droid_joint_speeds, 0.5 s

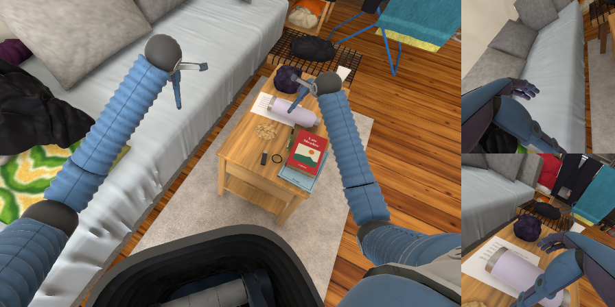R joints 18 26 7 100 14 -71 50, 734 -510 115, 24 24 -94, 71 -70 0, 116, tips 15 -27 139, 23 111 142, 6 111 142, -11 112 137. L joints 49 10 -45 101 9 -96 45, 754 -32 244, 0 0 -100, -100 0 0, 116, tips 15 27 139, 23 -111 142, 6 -111 142, -11 -111 137. Torso joints 223. Camera 123 -8 815, 51 -20 -84, -28 -96 6

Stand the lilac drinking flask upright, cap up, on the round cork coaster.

[-0.02, -0.02, -0.01, -0.05, -0.02, 0.06, 0.00, 0.01, 0.000, 0.008, 0.004, 0.000, -0.010, 0.000, 0.000, -0.010, 0.000, 0.000, -0.010, 0.000, 0.00, 0.00, 0.00, 0.00, 0.00, 0.00, 0.00, 0.00, 0.000, 0.000, 0.000, 0.000, 0.000, 0.000, 0.000, 0.000, 0.000, 0.000, 0.000, 0.000, 0.000]
